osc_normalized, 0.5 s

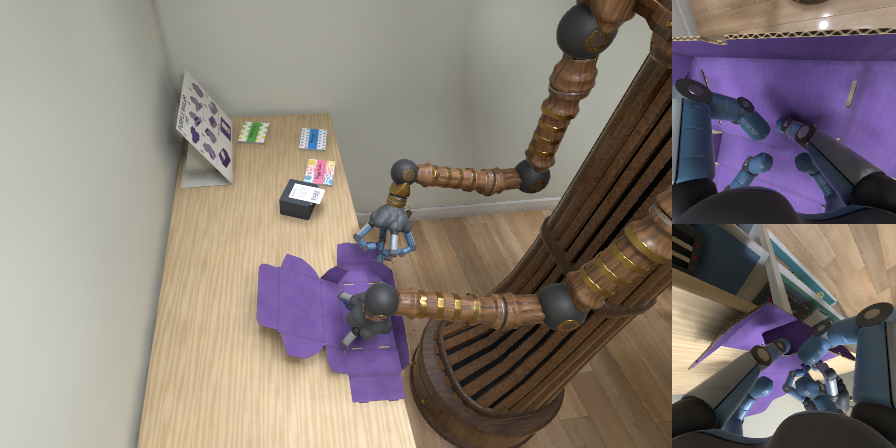R 529 -119 67, 26 47 -84, 2 87 49, 16, tips 0 -1 179, 35 0 132, 0 35 132, -34 0 132. L 615 64 19, -2 -34 -94, -65 72 -25, 12, tips 0 -3 177, 35 0 132, 0 -34 132, -34 0 132. Base. Camera 846 663 1107, -14 -67 -73, -99 16 5

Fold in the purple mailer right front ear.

[0.080, 0.349, 0.016, 0.211, 0.176, -0.019, 0.85, 0.000, 0.007, -0.002, 0.000, 0.000, 0.000, 0.000, 0.000, 0.000, 0.000, 0.000, 0.000, 0.000, 0.000, 0.000, 0.000, 0.000, 0.000, 0.64, 0.000, 0.020, 0.008, 0.000, 0.000, 0.000, 0.000, 0.000, 0.000, 0.000, 0.000, 0.000, 0.000, 0.000, 0.000]
